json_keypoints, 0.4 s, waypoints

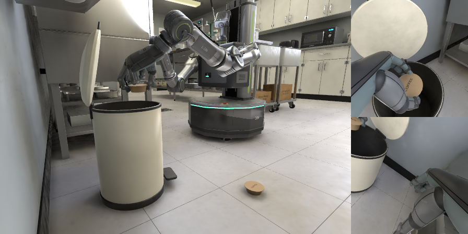R 726 72 412, 0 0 -100, 100 0 0, 114, tips 18 -13 147, 25 124 148, 5 125 149, -15 125 145, -33 123 122. L 866 367 411, -11 -46 -88, -96 26 -2, 54, tips 19 -22 148, 28 -94 149, 7 -93 149, -12 -51 67, -26 -50 61. Camera 1123 1018 440, -53 -82 -21, -84 54 -2
{"right": {"points": [726.4, 72.7, 531.7, 659.1, 72.4, 411.8, 793.3, 72.4, 411.6], "thumb": [17.7, -12.6, 147.0], "index": [25.1, 124.1, 148.4], "middle": [4.7, 124.6, 149.1], "ring": [-14.9, 125.1, 144.7], "little": [-33.4, 123.0, 122.4]}, "left": {"points": [878.5, 422.5, 516.4, 829.9, 376.6, 410.1, 901.3, 357.2, 411.6], "thumb": [18.8, -21.8, 147.6], "index": [28.0, -93.8, 148.8], "middle": [7.0, -93.4, 149.2], "ring": [-11.8, -50.7, 66.9], "little": [-26.1, -49.6, 60.6]}}

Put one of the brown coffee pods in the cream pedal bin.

{"right": {"points": [726.1, 72.8, 531.2, 658.9, 72.7, 411.3, 793.1, 72.7, 411.2]}, "left": {"points": [902.6, 414.4, 511.3, 865.2, 368.9, 402.7, 922.8, 355.9, 404.4], "thumb": [17.8, -31.8, 146.6], "index": [28.0, -89.4, 149.0], "middle": [8.0, -88.4, 148.2], "ring": [-12.0, -51.0, 66.8], "little": [-25.7, -49.6, 60.5]}}
